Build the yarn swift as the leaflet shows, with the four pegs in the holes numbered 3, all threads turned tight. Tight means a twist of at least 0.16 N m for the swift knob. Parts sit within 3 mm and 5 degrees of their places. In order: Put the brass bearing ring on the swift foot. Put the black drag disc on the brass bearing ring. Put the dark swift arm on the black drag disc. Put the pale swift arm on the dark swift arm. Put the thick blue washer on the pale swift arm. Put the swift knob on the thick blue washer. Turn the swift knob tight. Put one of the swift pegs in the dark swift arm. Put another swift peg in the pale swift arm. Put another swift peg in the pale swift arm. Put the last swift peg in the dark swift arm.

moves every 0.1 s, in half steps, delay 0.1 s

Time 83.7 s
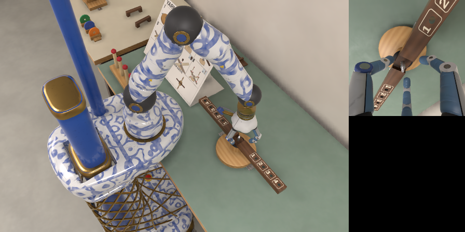C554 R558748408506600503584494553063t500460647i534520646m466520646e503624410

R509444525m497502500
R517448550
R523468575500500502500m499501500
R528490592
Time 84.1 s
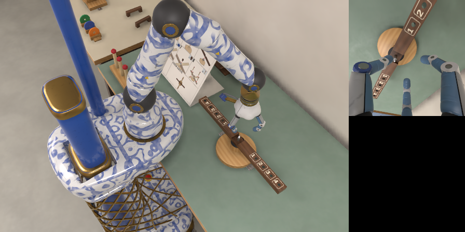C554 R560736416506600503584494553068t500458647i536521646m464521646e496621413

R532502601500500502500
R531506602
R530508600500500500500
R530510600500500500500
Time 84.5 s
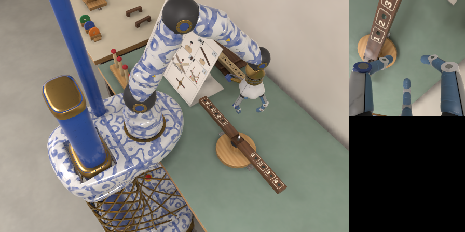C554 R567737441504600502585495553069t500458647i536521646m464521646e503624422

R531510602
R529510602500500500500
R522510602
R516510603
